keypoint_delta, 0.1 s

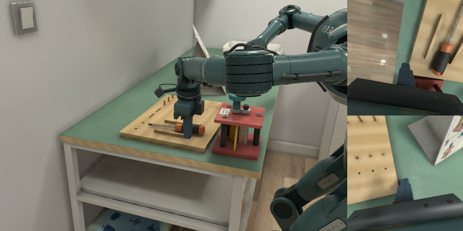R 238 440 1326, -32 89 33, 36 -21 91, 0. L 48 442 910, 2 100 6, 37 -7 93, 0. Base. Camera 1310, 1 39 92, 100 -1 0

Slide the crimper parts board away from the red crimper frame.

R498526498499501496503499505 L500527503501500500501500500 B500500500
